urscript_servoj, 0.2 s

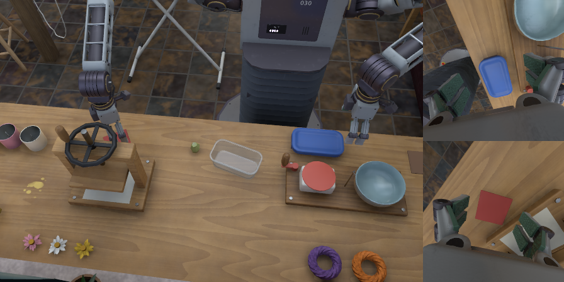R joints -22 117 7 94 -66 73 -112, 520 -549 920, 0 0 -100, 87 50 0, 97. L joints 146 44 -138 118 -58 72 -38, 474 198 987, 0 0 -100, 100 0 0, 112. Torso joints 244. Camera 1151 -115 1913, -53 -10 -84, -13 99 -3
servoj([-0.3783, 2.0387, 0.1279, 1.6477, -1.1479, 1.2738, -1.9585]) # right
rq_move(33) # right
servoj([2.5470, 0.7759, -2.4129, 2.0620, -1.0129, 1.2490, -0.6615]) # left
rq_move(0) # left
set_torso([0.244])

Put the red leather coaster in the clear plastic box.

servoj([-0.3988, 2.0364, 0.1288, 1.6520, -1.1541, 1.2533, -1.9532]) # right
